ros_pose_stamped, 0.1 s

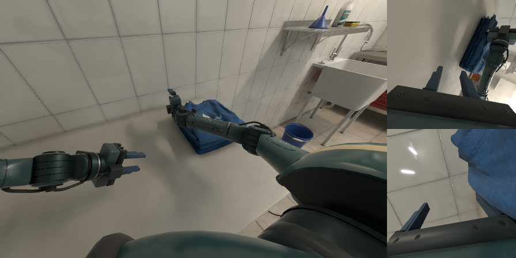R 752 -249 930, 99 -12 -12, -12 1 -99, 110. L 442 -10 914, 26 -72 -64, 21 -61 77, 41. Base. Head -28 40. Camera 104 -40 1296, 68 -36 -64, -47 -88 0
right_pose: {position: {x: 0.7519, y: -0.2491, z: 0.9302}, orientation: {x: -0.498, y: 0.559, z: -0.497, w: 0.439}}
right_gripper: {position: 0.1096}
left_pose: {position: {x: 0.4418, y: -0.0102, z: 0.9141}, orientation: {x: 0.893, y: 0.153, z: 0.073, w: 0.417}}
left_gripper: {position: 0.0413}
base: {forward: 0.0000, left: 0.0000, turn_left: 0.000}
head: {pan: -0.489, tilt: 0.698}

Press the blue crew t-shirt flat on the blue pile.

right_pose: {position: {x: 0.7518, y: -0.2535, z: 0.9292}, orientation: {x: -0.498, y: 0.560, z: -0.497, w: 0.438}}
right_gripper: {position: 0.1098}
left_pose: {position: {x: 0.4419, y: -0.0103, z: 0.9141}, orientation: {x: 0.893, y: 0.154, z: 0.072, w: 0.417}}
base: {forward: -0.0001, left: 0.0001, turn_left: 0.000}
